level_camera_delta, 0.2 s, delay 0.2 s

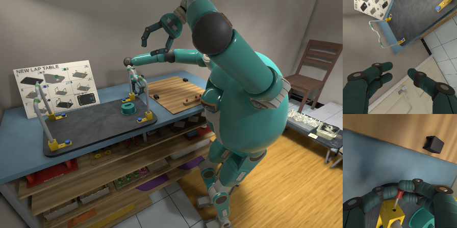R -230 580 1170, 30 87 -39, 70 -47 -53, 4, tips 0 -13 130, 12 6 130, -12 11 131. L -85 162 727, -74 65 -14, 67 71 -21, 27, tips 0 23 145, 12 -21 147, -12 -21 147. Base. Camera 1466, -1 54 84, 100 1 0

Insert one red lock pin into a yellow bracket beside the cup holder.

R492500496500500500496t500503497i500501500m500495497 L500500500i500500500m500500500 B500500500
